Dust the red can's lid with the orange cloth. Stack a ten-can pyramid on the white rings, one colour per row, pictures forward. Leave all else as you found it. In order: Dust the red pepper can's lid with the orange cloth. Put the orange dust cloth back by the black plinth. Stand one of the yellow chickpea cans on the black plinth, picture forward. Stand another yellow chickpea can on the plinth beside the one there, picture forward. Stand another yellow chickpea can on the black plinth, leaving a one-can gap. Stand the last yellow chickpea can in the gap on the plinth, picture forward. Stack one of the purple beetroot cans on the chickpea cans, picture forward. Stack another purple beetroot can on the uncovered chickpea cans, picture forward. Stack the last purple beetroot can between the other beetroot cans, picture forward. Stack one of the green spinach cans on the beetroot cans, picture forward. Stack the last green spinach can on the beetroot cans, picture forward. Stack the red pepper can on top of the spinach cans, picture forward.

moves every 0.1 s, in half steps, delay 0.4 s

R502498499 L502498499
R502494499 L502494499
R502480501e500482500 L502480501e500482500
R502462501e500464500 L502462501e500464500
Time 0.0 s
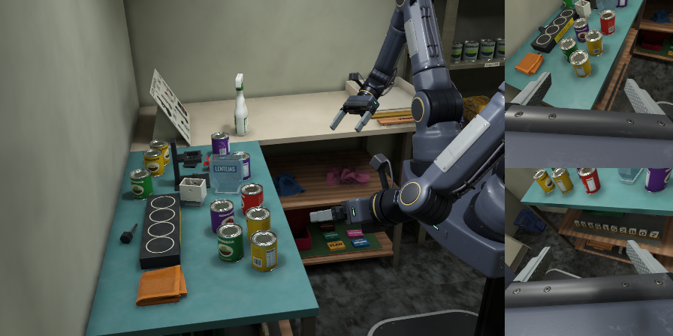C527 R568649612440556444447524581110e615547611 L537638463445551566583524550110e616545424

R502450501e501452498 L502450501e502452501
R502448499e502452494 L502448499e505452504
R502450499e501454496 L502450499e503456503
R502458499e499458502 L502458499e498458499
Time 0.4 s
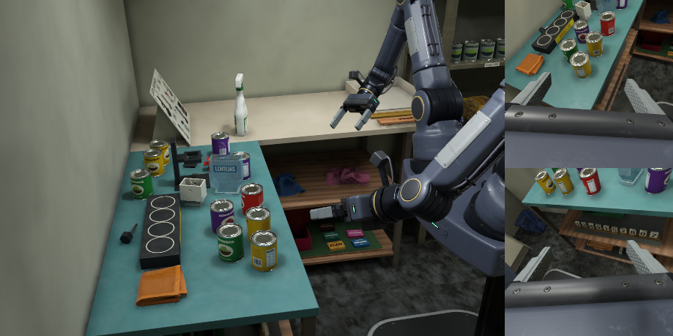C527 R568646612440556444447524581110e615545611 L537635463445551566583524550110e616544425

R502474501e497470512 L502474499e490468493
R500490500
hold
L502500501
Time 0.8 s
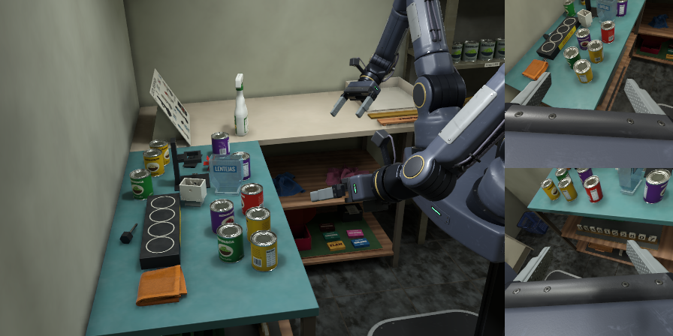C527 R568636612440556444447524581110e616535610 L537624463445551566583524550110e617534425

hold
hold
B500498503
B502493511
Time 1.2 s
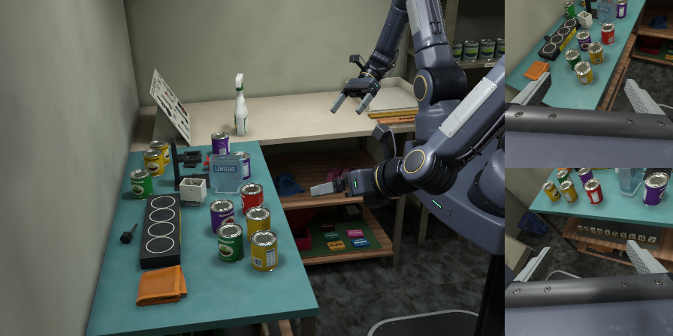C527 R568634612440556444447524581110e615531612 L537623463445551566583524550110e616530424

B504484524
B506474539
B508466551
B510460561
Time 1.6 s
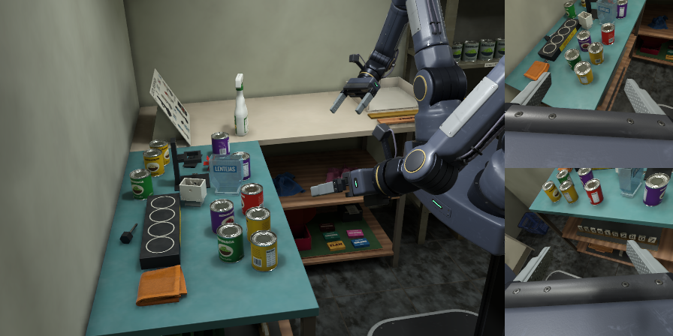C527 R567634612440556443447524581110e615531612 L537622463445551566583524551110e616530425

B512455570
B513452575
L500500500 B513451576
B513450577
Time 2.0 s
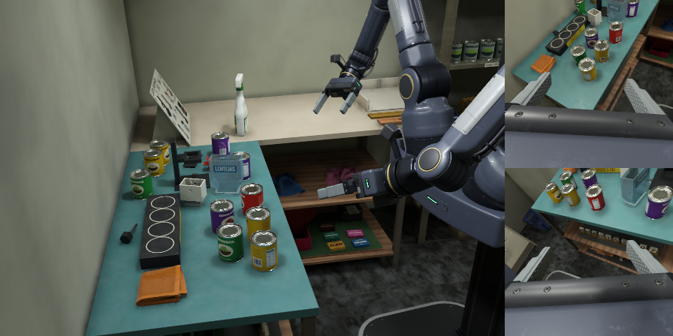C527 R552634613447556437437524574110e602531617 L540622461437551559576524560110e622530431

B513451575
B512456568
B510461560
B508467551
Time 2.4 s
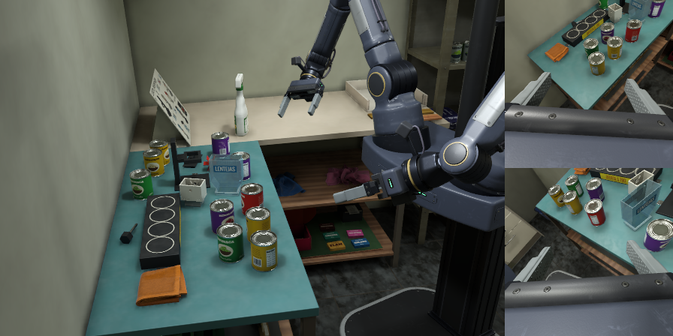C527 R524634609462556427423524559110e573531624 L545622458426551544561524575110e631530446

B506475539
B504485524
hold
hold
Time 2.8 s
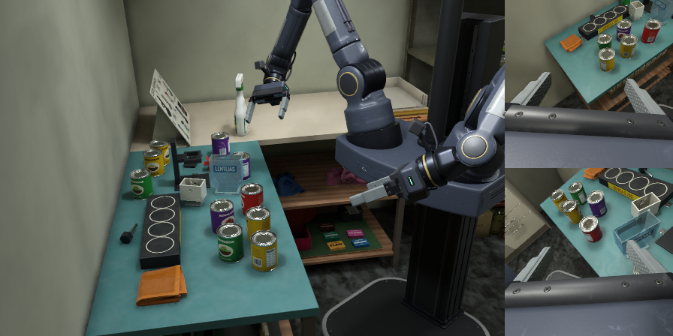C527 R500634600477556421413524543110e544531624 L550623457419551529546524586110e637530462

hold
hold
hold
hold
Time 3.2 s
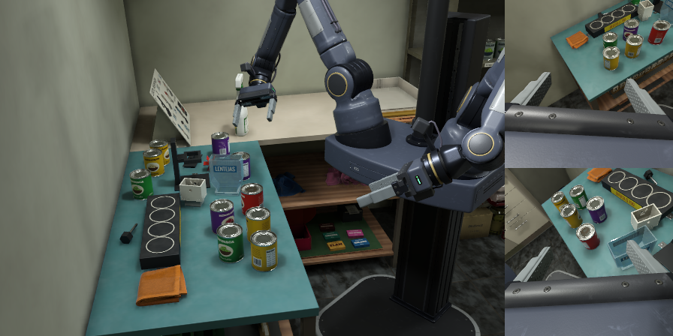C527 R493634597482556420411524537110e533531622 L552623456417551524540524588110e639530468

hold
hold
R495498490
R485496475
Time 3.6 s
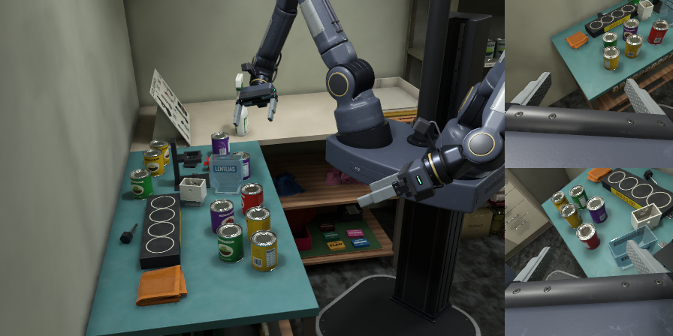C527 R494634597482556420411524538110e533531623 L552623456417551524540524588110e639530468

R469496455502502501500
R458496438502506501460
R450496423504510499460
R444496415509514498460
R438498407511520499500
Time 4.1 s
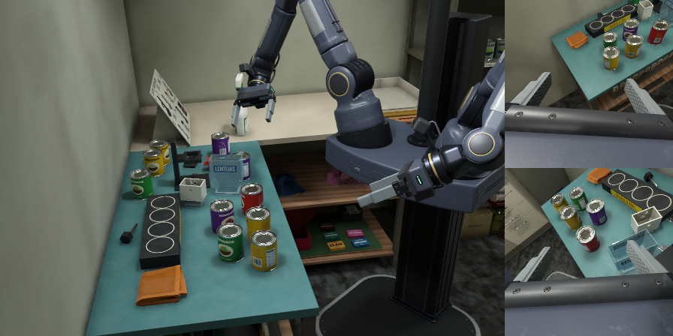C527 R491634593481557420411524538110e533531622 L552623456417551524540524588110e639530468

R438500407511524499460
R440502405513526498469
R442504406513526498500
R445506404513524498500
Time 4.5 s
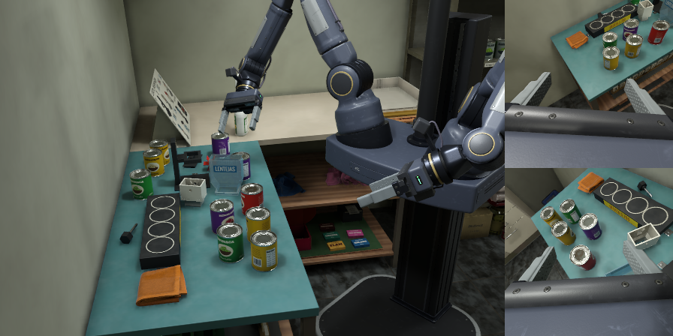C527 R480633577476560424414523546093e532530618 L552623456417551524540524588110e639530468

R446508407513524498500
R449510406514526496500
R452512402514526496500
R456516403514524496500e438530440
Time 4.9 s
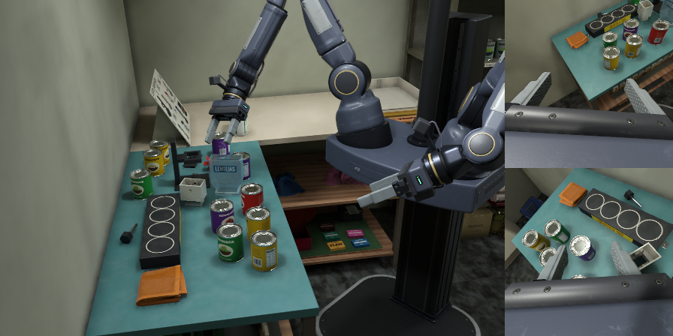C527 R467635557465567435424520562057e529530614 L552623456417551524540524588110e639530468

R459518400514524496500e436534427
R463522399516524496500
R465524400514524496500
R471530400514524496500
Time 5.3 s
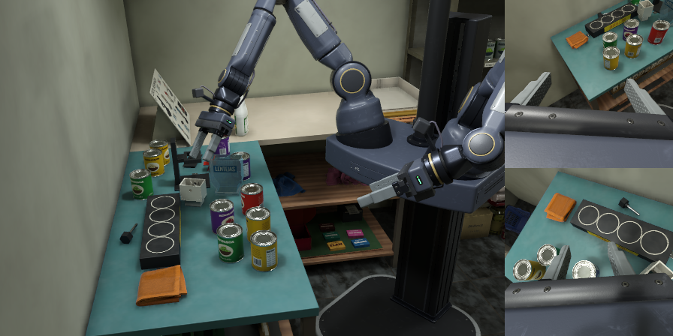C527 R456637537457574449437516576055e518535608 L552623456417551524540524588110e639530468

R478534400514524496500
R486540400514522496500
R491542403512520495500
R500548402510518495500
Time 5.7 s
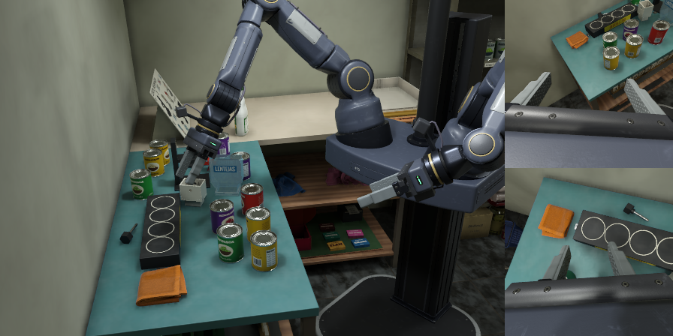C527 R448643516453581465451509587055e505543592 L552623456417551524540524588110e639530468

R505550406507514496500
R510550417
R512542433502504501500
R512530451
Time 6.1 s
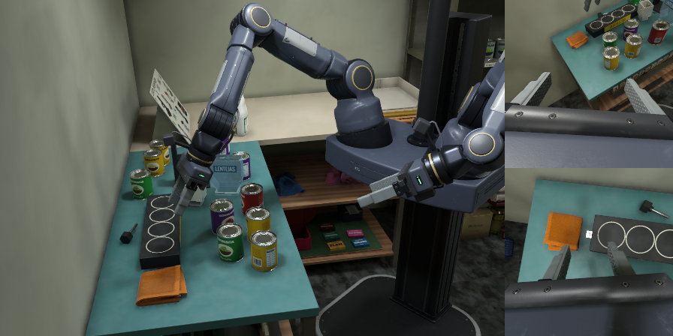C527 R445652495452585480466502594055e497556570 L552623456417551524540524588110e639529468

R509520469
R503510488
hold
hold
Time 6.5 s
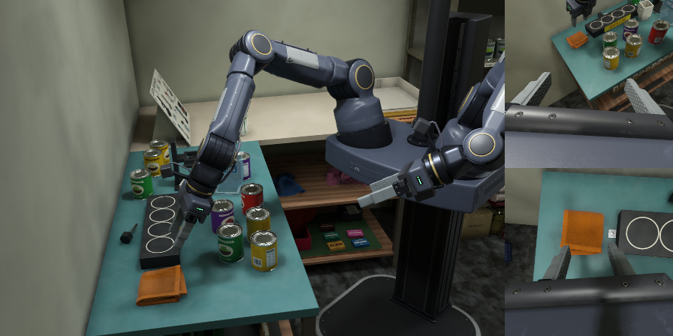C527 R447662478452587486471500596055e497570552 L552623456417551524540524588110e639529468

hold
hold
hold
R501496502
hold
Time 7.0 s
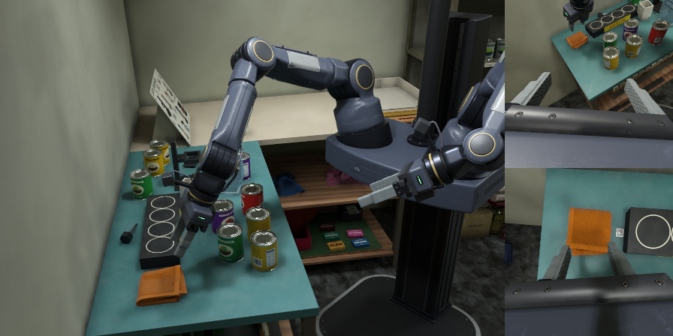C527 R448664475452587486471500596055e497573548 L552623456417551524540524588110e639529468

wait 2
R494506498
R483514495
R469526491
R460536488
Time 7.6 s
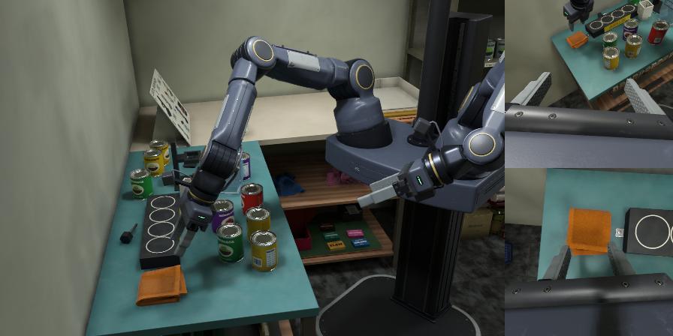C527 R448663475452587486471500596055e497573548 L552623456417551524540524588110e639529468

R459552490
R467560492
R482562497
R494556498
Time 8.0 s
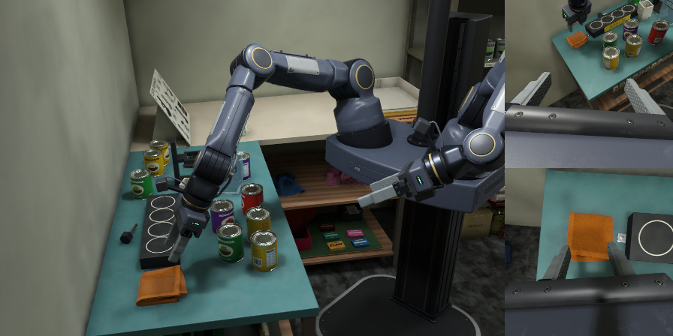C527 R443668473452587486471500596055e497577547 L552623456417551524540524588110e639529468

R500546500
R500536500
R499526502
R501522502
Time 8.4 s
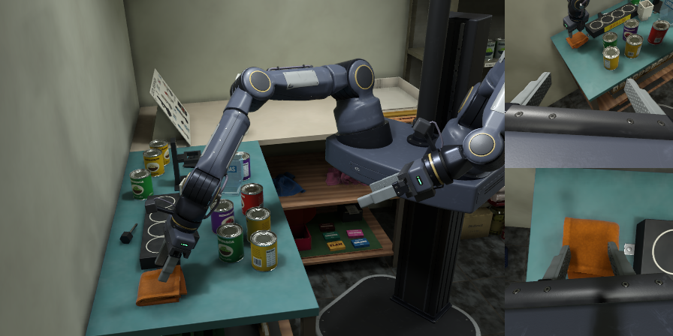C527 R437680472452587486471500596055e496591543 L552623456417551524540524588110e639529468

R501512502
hold
hold
R503504503501500498490
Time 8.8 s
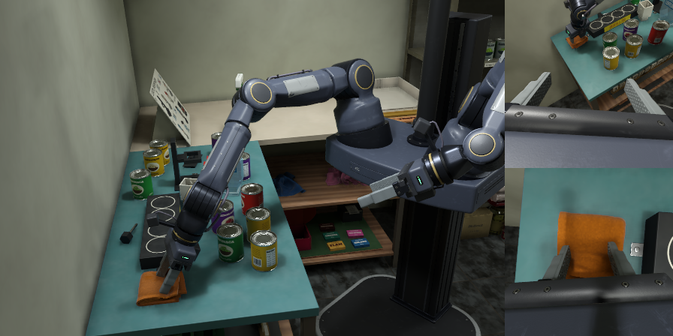C527 R437687472452587486471500596055e496598541 L552623456417551524540524588110e639529468

R503504503501500498490
R503504503500500500490
R503504503500500500490
R503504503501500498490
R503504503501500498490
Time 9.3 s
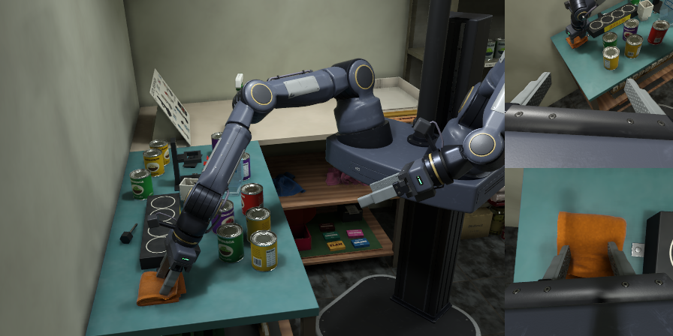C527 R437688471452586485471500596055e497598541 L552623456417551524540524588110e639529468

R503504503500500500490
R503504503500500500490
R503504503501500498490
R503504505501500498490
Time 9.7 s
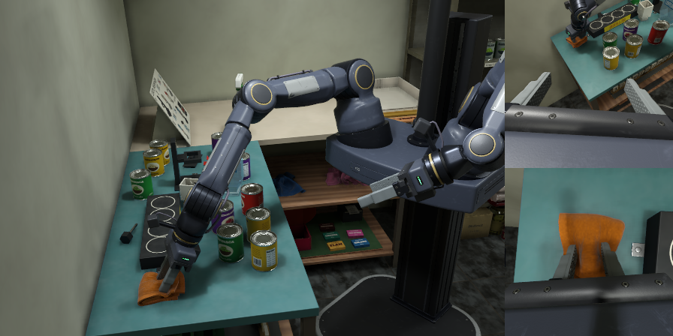C527 R437688471452586485471500596035e497598541 L552623456417551524540524588110e639529468

R503504505500500500491
R503504503500500500492
R503502503501500498493
R503492503501500498494
